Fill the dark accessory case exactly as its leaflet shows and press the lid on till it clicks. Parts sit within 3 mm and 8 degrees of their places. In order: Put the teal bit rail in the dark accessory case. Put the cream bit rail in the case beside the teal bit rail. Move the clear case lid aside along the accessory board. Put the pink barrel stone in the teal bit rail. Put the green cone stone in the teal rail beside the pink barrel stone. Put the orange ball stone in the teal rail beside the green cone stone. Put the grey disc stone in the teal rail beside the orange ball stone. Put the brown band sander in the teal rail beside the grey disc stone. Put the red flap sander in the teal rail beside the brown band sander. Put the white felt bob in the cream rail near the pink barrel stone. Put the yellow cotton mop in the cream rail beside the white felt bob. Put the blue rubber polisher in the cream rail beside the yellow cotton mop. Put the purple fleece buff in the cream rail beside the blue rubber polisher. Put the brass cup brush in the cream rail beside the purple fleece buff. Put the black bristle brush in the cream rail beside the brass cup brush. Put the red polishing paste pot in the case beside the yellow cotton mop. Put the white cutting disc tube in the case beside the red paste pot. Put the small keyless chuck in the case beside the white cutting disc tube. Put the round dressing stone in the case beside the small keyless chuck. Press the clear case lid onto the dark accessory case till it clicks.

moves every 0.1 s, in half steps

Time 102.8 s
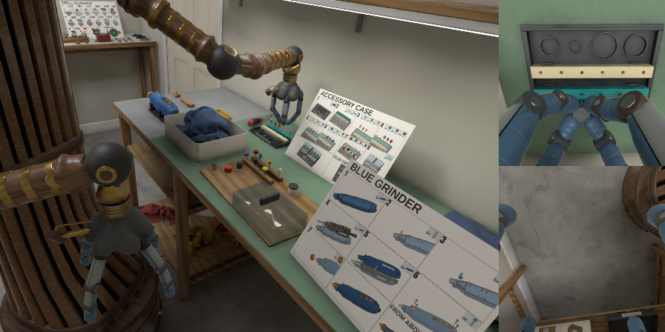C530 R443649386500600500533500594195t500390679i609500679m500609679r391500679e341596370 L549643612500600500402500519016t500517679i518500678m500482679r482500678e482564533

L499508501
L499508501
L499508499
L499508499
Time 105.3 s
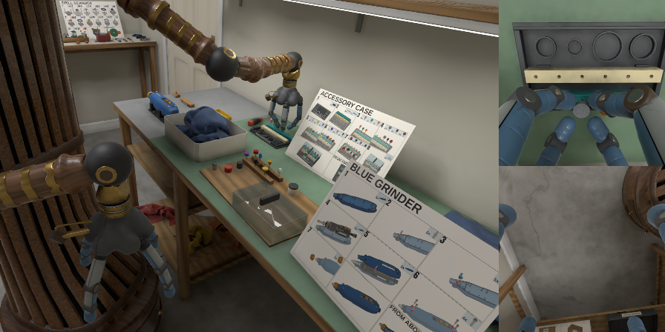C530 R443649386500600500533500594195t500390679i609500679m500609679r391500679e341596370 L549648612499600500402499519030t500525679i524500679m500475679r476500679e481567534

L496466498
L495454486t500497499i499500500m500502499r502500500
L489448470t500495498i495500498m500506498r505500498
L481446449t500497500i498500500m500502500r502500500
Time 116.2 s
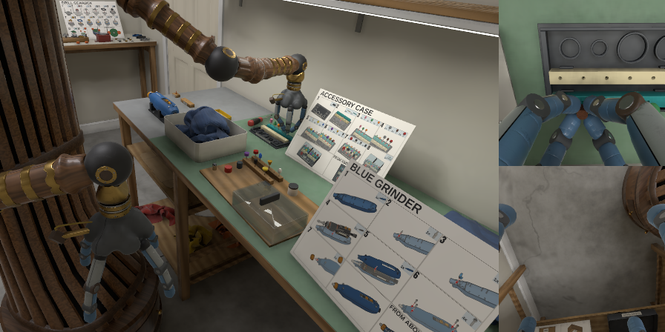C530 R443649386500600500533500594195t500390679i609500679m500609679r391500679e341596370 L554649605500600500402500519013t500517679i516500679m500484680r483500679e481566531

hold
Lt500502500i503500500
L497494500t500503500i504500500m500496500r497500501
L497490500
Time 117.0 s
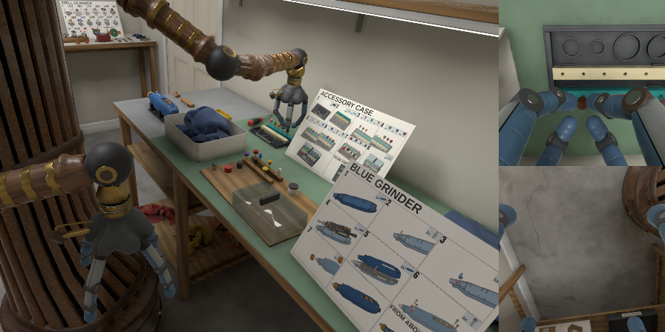C530 R443649386500600500533500594195t500390679i609500679m500609679r391500679e341596370 L553642604501600500402501519024t500522678i521500678m500478679r478500679e482564529

L469448460e491492446
L458452441e480500430
L449458428
L446466422500502503500
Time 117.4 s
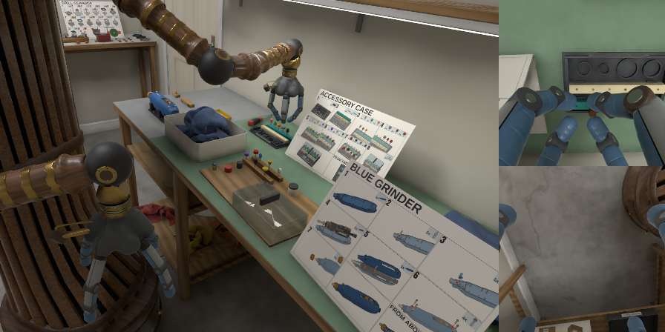C530 R443649386500600500533500594195t500390679i609500679m500609679r391500679e341596370 L545632592501600500402501519026t500523678i523500678m500478679r477500679e477564513

L446474419e456512424
L446482416e453508424
L448490415e446512428
L448500415500502503500e441514432
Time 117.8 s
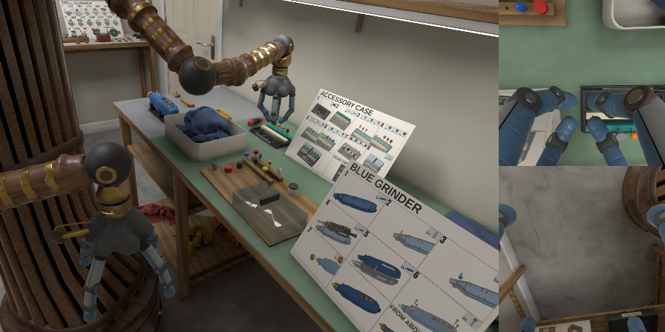C530 R443649386500600500533500594195t500390679i609500679m500609679r391500679e341596370 L534627574501600500402501520026t500523678i523500678m500478679r477500679e465568496

L448508415
L449512417
L452520422497502503500
L458528433e443508457
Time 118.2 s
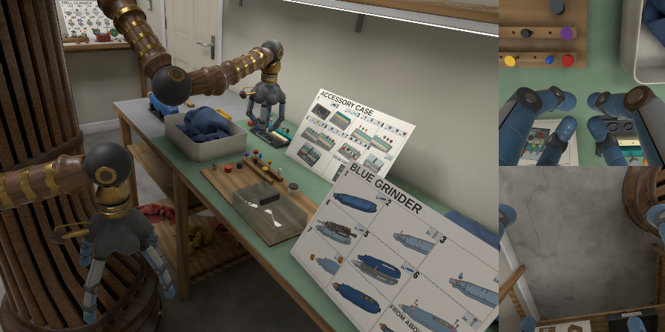C530 R443649386500600500533500594195t500390679i609500679m500609679r391500679e341596370 L523630556501600501402501521026t500523678i523500678m500478679r477500679e450572482

L467534446e454506466
L476536462e463510480
L484538479e475512493
L492534491e486510499
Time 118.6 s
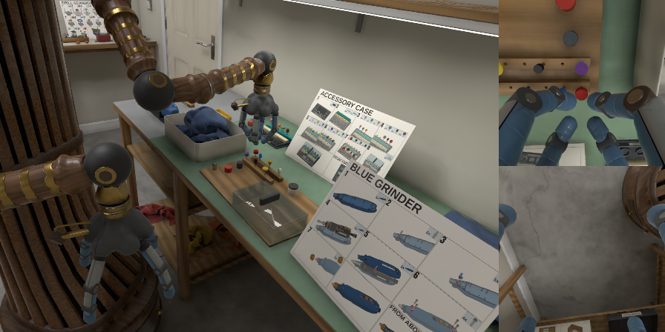C530 R443649386500600500533500594195t500390679i609500679m500609679r391500679e341596370 L517638546500600500402500521026t500523678i523500678m500478679r477500679e440574477

L497524500e496506501
hold
hold
hold
L499500501
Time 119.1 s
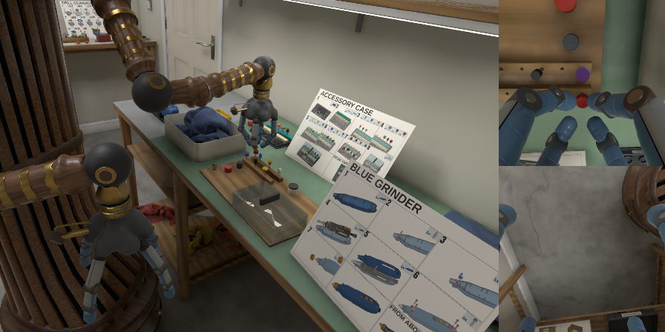C530 R443649386500600500533500594195t500390679i609500679m500609679r391500679e341596370 L517641546500600500402500521026t500523678i523500678m500478679r477500679e440575477

hold
L498502504
hold
hold
hold
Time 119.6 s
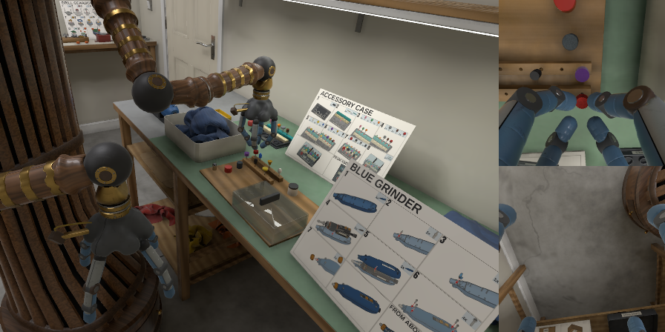C530 R443649386500600500533500594195t500390679i609500679m500609679r391500679e341596370 L517641546500600500402500521026t500523678i523500678m500478679r477500679e440575478

L500510503
L500522503
L498526504
L498524504
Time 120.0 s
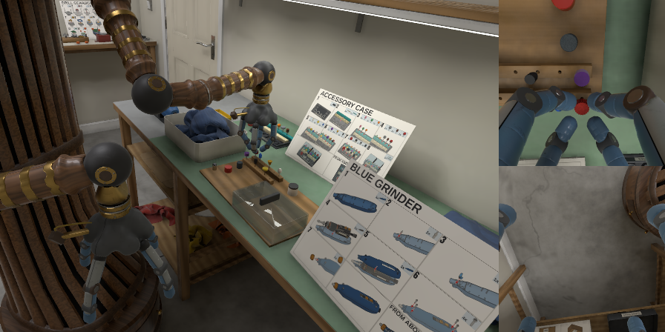C530 R443649386500600500533500594195t500390679i609500679m500609679r391500679e341596370 L517646547500600500402500521026t500523678i523500678m500478679r477500679e439576479

L499520501
L499516501
hold
hold
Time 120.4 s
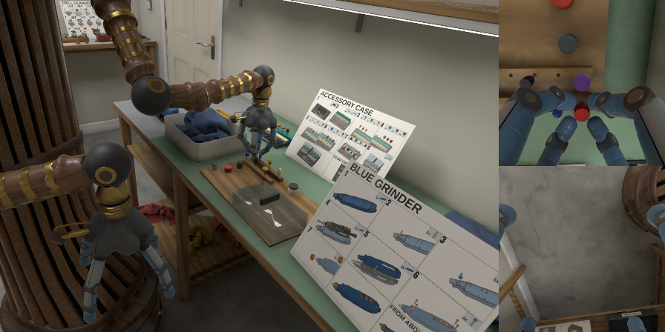C530 R443649386500600500533500594195t500390679i609500679m500609679r391500679e341596370 L517649546500600500402500521026t500523678i523500678m500478679r477500679e438578479

Lt500498500i498500500m500502500r502500500
Lt500496500i496500500m500505500r504500500
Lr504500500
Lt500496500i496500500m500505500r505500500
Lt500496500i496500500m500505500r505500500
L499500501t500501500i496500500m500500499r502500500
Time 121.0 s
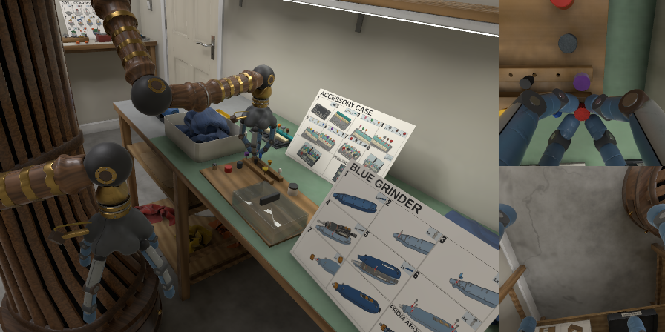C530 R443649386500600500533500594195t500390679i609500679m500609679r391500679e341596370 L517649546500600500402500521017t500519679i519500679m500482680r481500679e438578479

Lt500499499i498500499m500504498r503500498
Lt500495497i493500496m500508495r507500495
Lt500492496i490500494m500512494r511500494
Lt500492496i489500494m500512494r511500494
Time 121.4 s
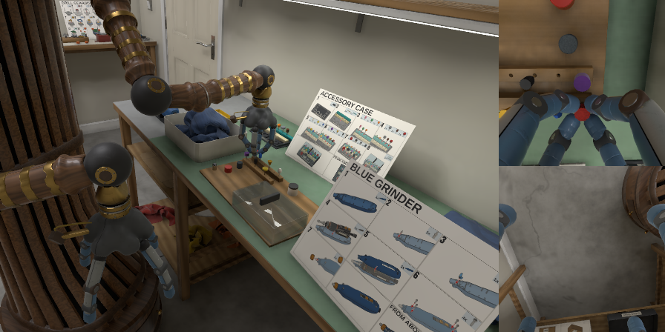C530 R443649386500600500533500594195t500390679i609500679m500609679r391500679e341596370 L517649546500600500402500521016t500518678i517500679m500483679r482500678e438578479

hold
hold
hold
L500482503
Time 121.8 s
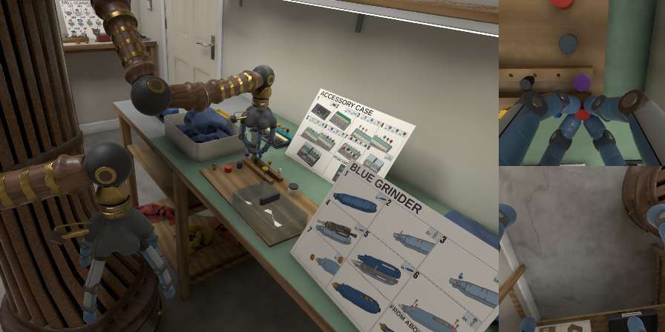C530 R443649386500600500533500594195t500390679i609500679m500609679r391500679e341596370 L517648546500600500402500521013t500517678i517501678m500484678r483500678e438578479

L501462504
L504450513e520482495
L513446526e534478505
L525446545500500500500e551480521
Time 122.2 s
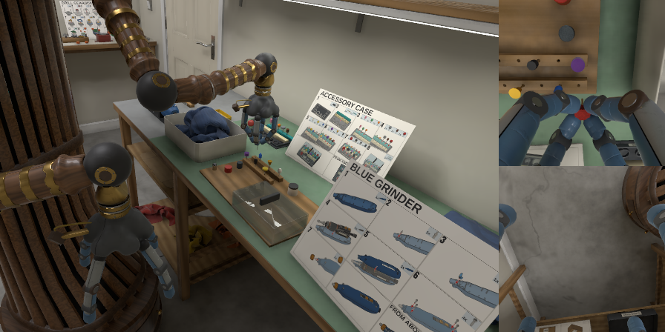C530 R443649385500600500533500594195t500390679i609500679m500609679r391500679e341596370 L519637550500600500402500521013t500517678i516501678m500485678r483500678e442574479

L535452566e565482536
L540460580500498500500e574482549
L545466586e576478558
L545476589e572480565
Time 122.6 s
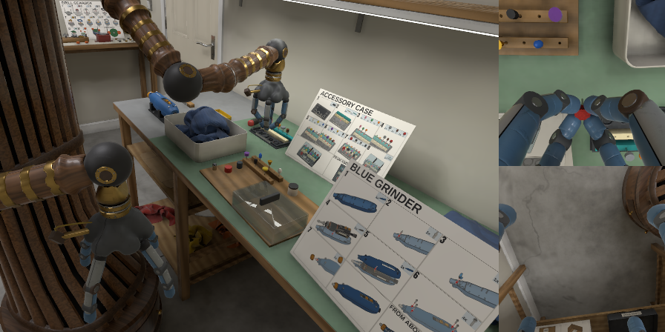C530 R443649386500600500533500594195t500390679i609500679m500609679r391500679e341596370 L529629567500600500402500521013t500517678i516501678m500485678r483500678e458570489

L545484592e567482569
L548494589501498499500e563482573
L555502585e560480575
L561512577500498497500e554480578
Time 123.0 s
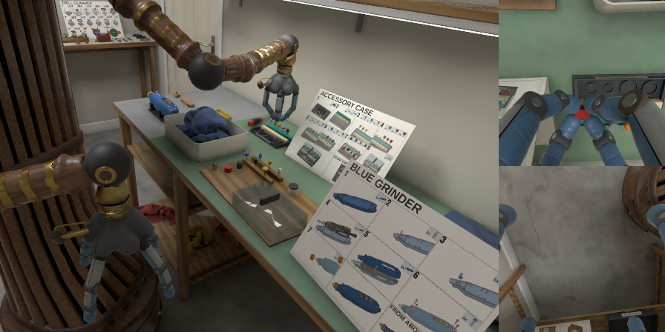C530 R443649386500600500533500594195t500390679i609500679m500609679r391500679e341596370 L541628586499600500402499520013t500517678i516501678m500485678r483500678e472565505

L566522567500498497500e548482578
L565530554e539484570
L556536541e529488562
L545538526
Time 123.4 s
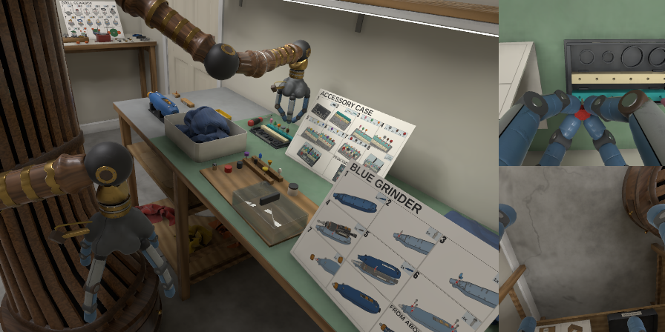C530 R443649386500600500533500594195t500390679i609500679m500609679r391500679e341596370 L554635598499600500402499519013t500517678i516501678m500485678r483500678e482561522

L532540517
L518536508
L507530502
L501516499
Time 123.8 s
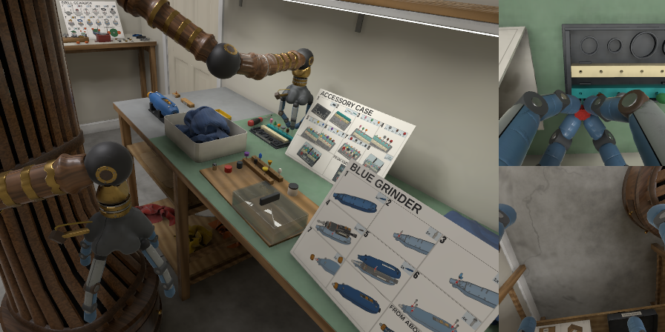C530 R443649386500600500533500594195t500390679i609500679m500609679r391500679e341596370 L558643600499600500402499519013t500517678i516501678m500485678r483500678e483562528

L499504499
Li490499494m500509495r510501495
hold
hold
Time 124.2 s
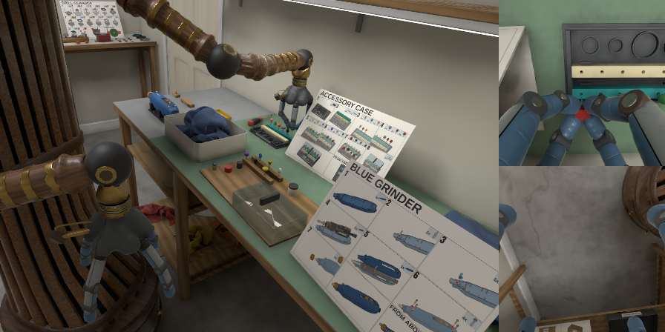C530 R443649386500600500533500594195t500390679i609500679m500609679r391500679e341596370 L558643599500600500402500519013t500517678i516500678m499485678r483501678e483563528

Lt500494497i492499496m500507496r508501496
Lt500496498i494499497m501506497r506501497
L499498499
hold
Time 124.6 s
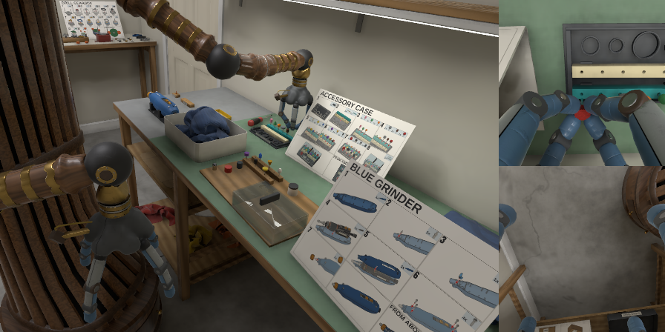C530 R443649386500600500533500594195t500390679i609500679m500609679r391500679e341596370 L558643599500600500402500519014t500517678i516500678m500484678r483501678e483563528

L497496500
hold
L497498500
L497502500
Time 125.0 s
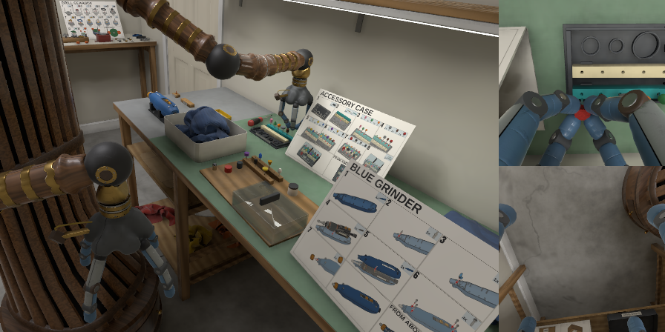C530 R443649386500600500533500594195t500390679i609500679m500609679r391500679e341596370 L558643599500600500402500519014t500517678i517500678m500484678r483501678e483563528

L497504500
L497508500
L497508500
L497508500
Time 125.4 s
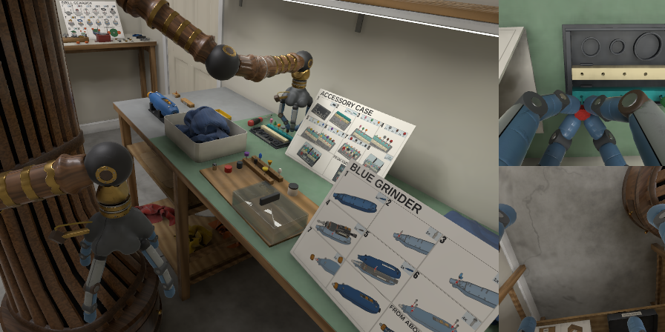C530 R443649386500600500533500594195t500390679i609500679m500609679r391500679e341596370 L558645599500600500402500519014t500517678i517500678m500484678r483501678e482564528

L499508499
L497508500
L499508501
L499508501
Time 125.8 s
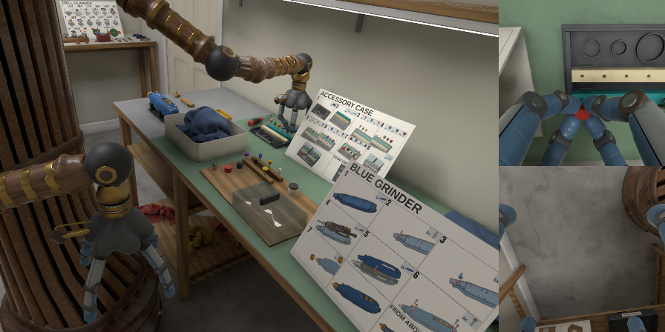C530 R443649386500600500533500594195t500390679i609500679m500609679r391500679e341596370 L558647599500600500402500519014t500517678i517500678m500484678r483501678e482564529

L499508501
L497508500
L497508500
hold
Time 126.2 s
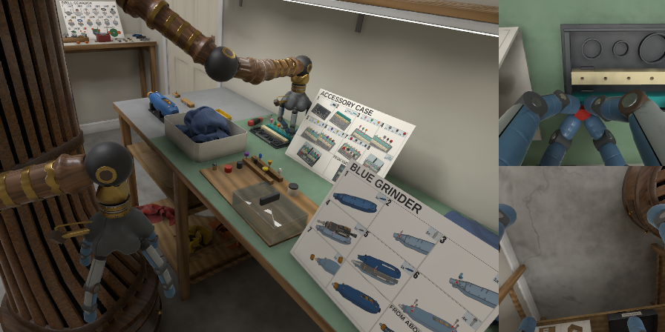C530 R443649386500600500533500594195t500390679i609500679m500609679r391500679e341596370 L558649599500600500402500519014t500517678i517500678m500484678r483501678e481565529

L499500501
hold
hold
Lt500496498i495500497m500504498r505500498
Lt500499499i498500499m500501499r502500499
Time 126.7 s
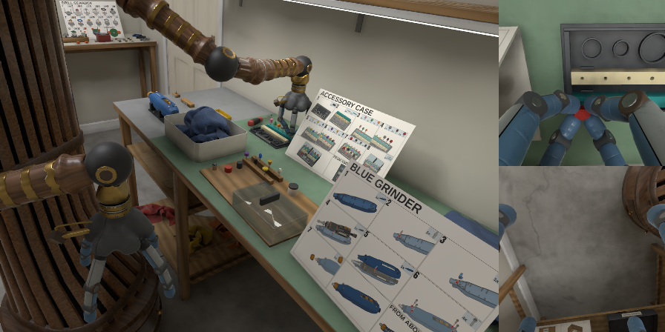C530 R443649386500600500533500594195t500390679i609500679m500609679r391500679e341596370 L558649599500600500402500519014t500517678i517500678m500484678r483501678e481565529

Lt500501500i501500500m500499500r499500500
Lt500501500i501500500m500499500r499500500
Lt500502500i502500500m500498500r498500500
hold
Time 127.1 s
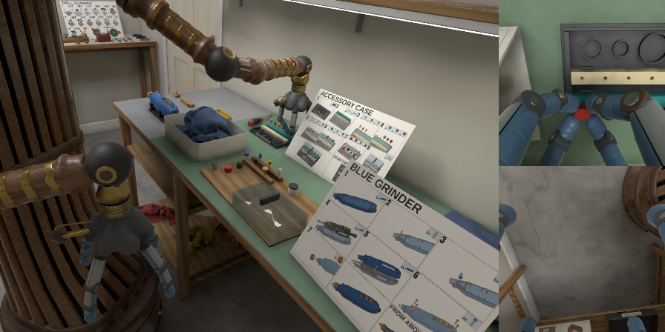C530 R443649386500600500533500594195t500390679i609500679m500609679r391500679e341596370 L558649599500600500402500519018t500520678i519500678m500482679r481500679e481565529

hold
Li501500500m500499500
Lt500503500i503500500m500496500r497500500
L497494500t500504500i504500500m500495500r496500500
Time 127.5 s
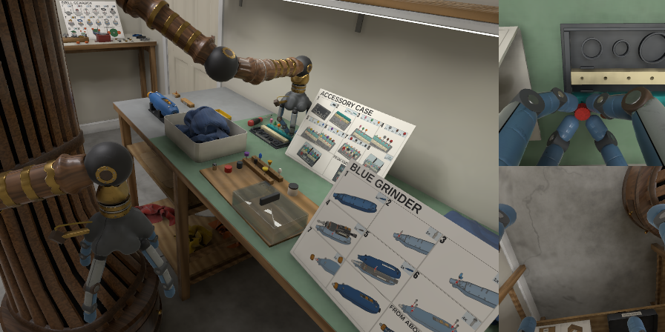C530 R443649386500600500533500594195t500390679i609500679m500609679r391500679e341596370 L558649599500600500402500519023t500522678i521500678m500479678r479500678e481565529

L497486500
L497470500t500502501i503500501e507484493
L493456498t500498501i499500501m500502501r502500501
L478444490t500499500i499500500m500502500r502500500
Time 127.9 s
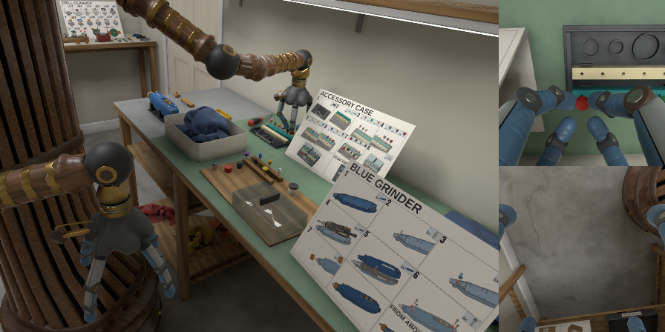C530 R443649386500600500533500594195t500390679i609500679m500609679r391500679e341596370 L557642599500600500402500519026t500523679i523500679m500477679r477500679e482563527

L460440482t500495498i493500497m500507497r507500497
L445440472t500499499i499500499m500501499r502500499
L437446460t500497499i496500498m500504498r505500498e476502435
L442458445t500495498i494500497m500507497r507500497e472502431
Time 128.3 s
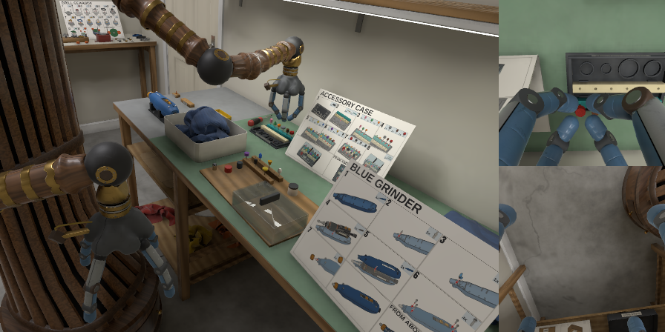C530 R443649386500600500533500594195t500390679i609500679m500609679r391500679e341596370 L545630591501600500402501519019t500520677i519500677m500481677r482500677e478564514

L454470428t500493497i491500495m500510495r510500495e465506432
L465488413t500502502i503500503m500497503r496500503e458510433
L474500402500502503500t500504502i505500503m500495503r496500503e454508431
L483508397t500500501i501500501m500500501r500499500e454508434
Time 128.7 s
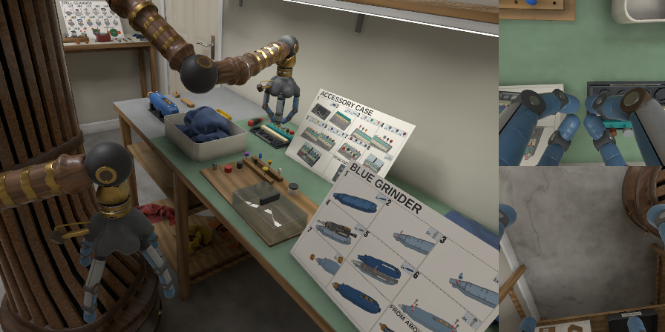C530 R443649386500600500533500594195t500390679i609500679m500609679r391500679e341596370 L539627572501600501402501520018t500520678i518500677m500482678r483500678e468566498

L488512395t500501501i502500501m500497501r497500501e454506440
L493514396i502500502e456502445
L495518399499502501500e457500450
L498520399r498500501e458500454
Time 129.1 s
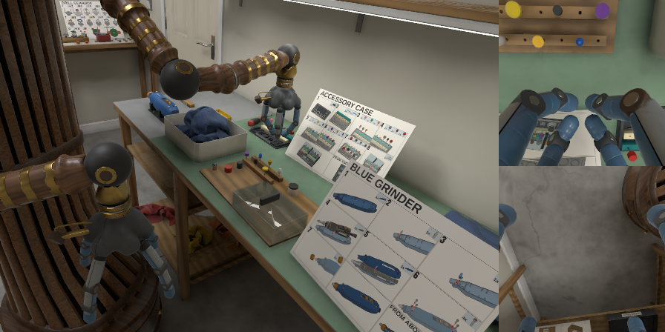C530 R443649386500600500533500594195t500390679i609500679m500609679r391500679e341596370 L537631549500600501402500520020t500520679i520500679m500480678r481500678e457567485

L500520398e460498458
L499520401e462496464
L501522408e466496469
L500522419e474496475
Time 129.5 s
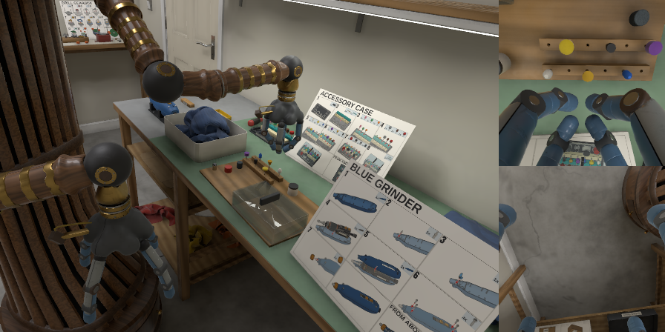C530 R443649386500600500533500594195t500390679i609500679m500609679r391500679e341596370 L538636527500600501402500520020t500520679i520500679m500480678r481500679e448567476

L501518429e480496481
L501516445499502499500e485496486
L501516456
L500516473
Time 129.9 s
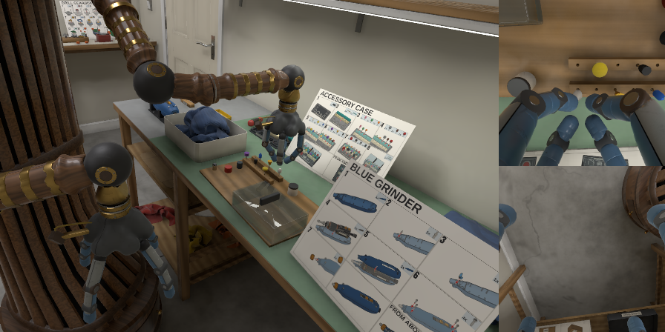C530 R443649386500600500533500594195t500390679i609500679m500609679r391500679e341596370 L538640515500600500402500521020t500520679i520500679m500480678r481500679e443566472

L499514487
L497510497
hold
hold
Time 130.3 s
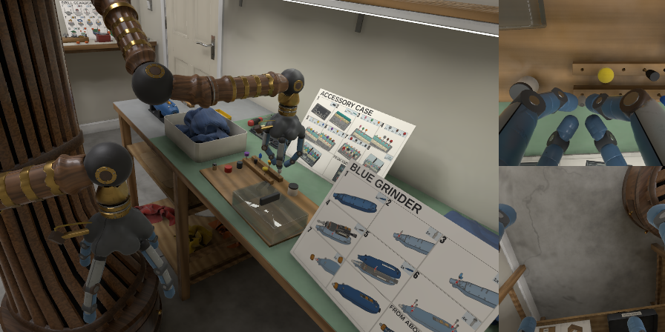C530 R443649386500600500533500594195t500390679i609500679m500609679r391500679e341596370 L538642514501600500402500521020t500520679i520500679m500480678r481500679e442567472

L500498503
L500500503
L500510503
L498520504
L498526504
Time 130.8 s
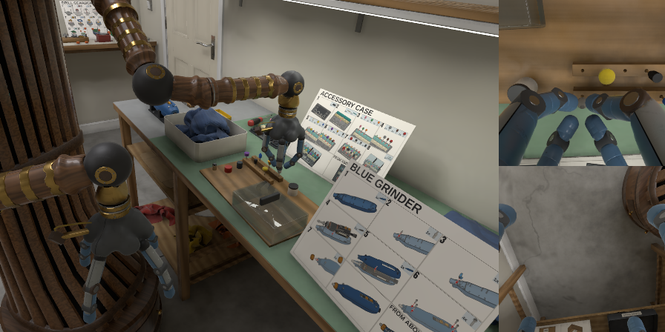C530 R443649386500600500533500594195t500390679i609500679m500609679r391500679e341596370 L538644514500600500402500521020t500520679i520500679m500480678r481500679e442568473

L499526501
L499520501
L499512501
L500506503
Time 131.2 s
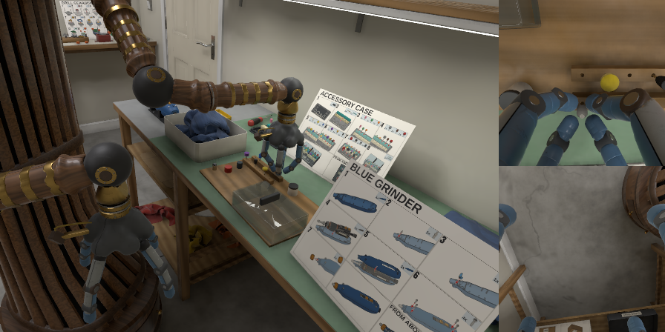C530 R443649386500600500533500594195t500390679i609500679m500609679r391500679e341596370 L538649514500600500402500521020t500520679i520500679m500480678r481500679e441570474

hold
hold
Lt500497500i497500499m500502500r502500500
Lt500495500i494500499m500504500r504500500
Lt500495500i495500500r505500500
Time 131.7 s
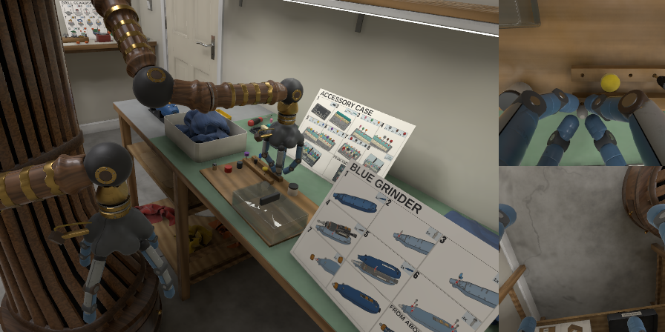C530 R443649386500600500533500594195t500390679i609500679m500609679r391500679e341596370 L538649514501600500402500521016t500517679i518500679m500482679r482500679e441570475

Lt500495500i496500500m500504500r505500500
Lt500495500i495500500m500504500r505500500
L497500503t500498499i497500499m500502499r503500499
Lt500496497i493500496m500507496r507500496
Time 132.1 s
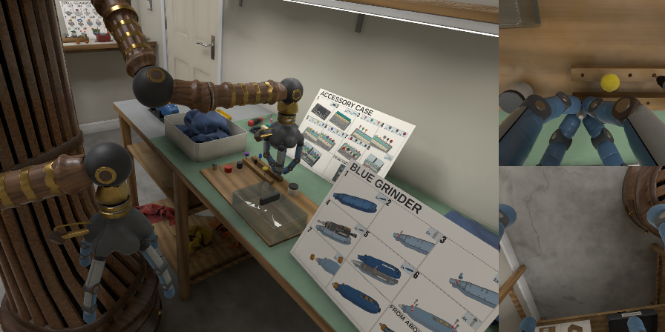C530 R443649386500600500533500594195t500390679i609500679m500609679r391500679e341596370 L538649514501600500402501521011t500514680i515500680m500484680r485500680e441570474

Lt500493495i489500493m500511493r511500493
Lt500492495i488500493m500511493r512500492
Lr511500493
Li490500494
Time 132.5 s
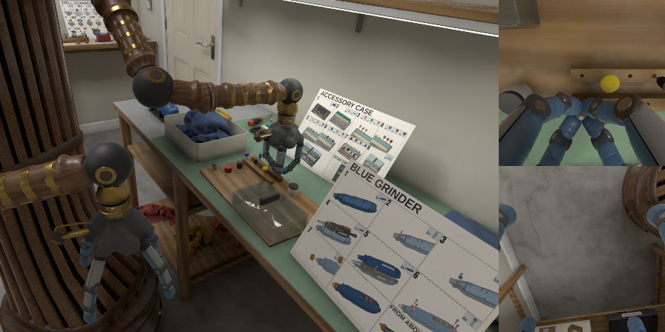C530 R443649386500600500533500594195t500390679i609500679m500609679r391500679e341596370 L538649514501600500402500521008t500513678i514500678m500485678r486500678e441570475

Lt500494496m500510495
hold
hold
hold
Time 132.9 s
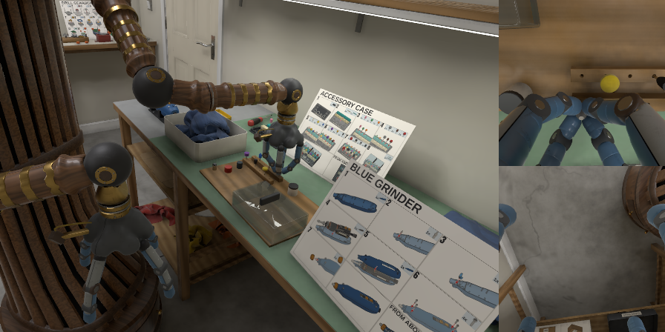C530 R443649386500600500533500594195t500390679i609500679m500609679r391500679e341596370 L538649514501600500402500521009t500513678i514500678m500485678r486500678e441570475

L500498503
hold
hold
L498500504
hold
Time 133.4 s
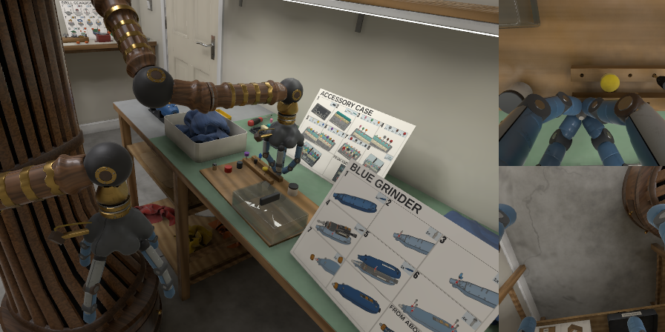C530 R443649386500600500533500594195t500390679i609500679m500609679r391500679e341596370 L538649514501600500402500521009t500513678i514500678m500485678r486500678e441570475

hold
L499478501
L498458504e512480489
L498448518
